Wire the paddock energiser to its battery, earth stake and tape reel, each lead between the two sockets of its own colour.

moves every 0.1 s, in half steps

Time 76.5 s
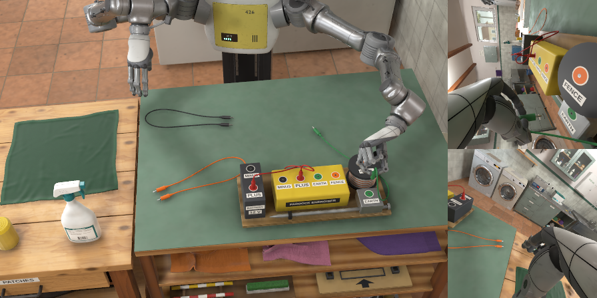C548 R425791587500600500486500401104t509490633i525612635m507613635r489613631e377783667 L598827511498561421599513508000t518460622i521438624m507451567r488453560e620806637

L500562504t508483492
L498552504t508483492
L498540504t508483492
L500530504t508483492
L498516504t508483492
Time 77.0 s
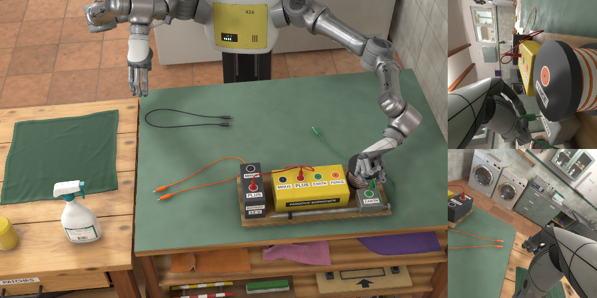C548 R425790587500600500486500401104t509490633i525612635m507613635r489613631e377783667 L598839511498561421599513507000t518460622i521438624m507451567r488453560e622813638

L498506504t508483492
Lt508483492
L498498504t508483492
Lt508483492
L498500504t508483492
L497502501t508483492
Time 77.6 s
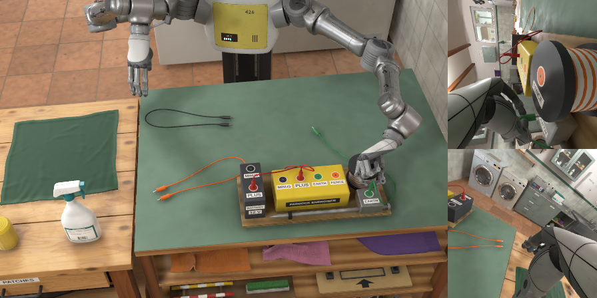C548 R425790587500600500486500401104t509490633i525612635m507613635r489613631e377783667 L598840511498561421599513507000t518460622i521438624m507451567r488453560e622814638

L497504501t508483492
L499506502t508484492
L498506504t508484492
L498504504t508483492
L498504504t508483493
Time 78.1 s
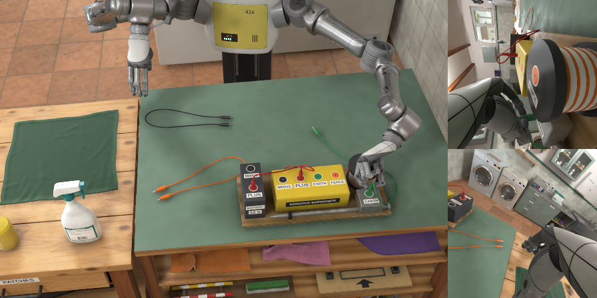C548 R425790587500600500486500401104t509490633i525612635m507613635r489613631e377783667 L598842511498561421599513507000t518460622i521438624m507451567r488453560e622815638

L498504506496500500500t508484493
L497504507491500501500t508484492e509508508
L501504509487500501500t509483492
L501502507488500502500t509480491i501518490m500500501
Lt509477489i502521488
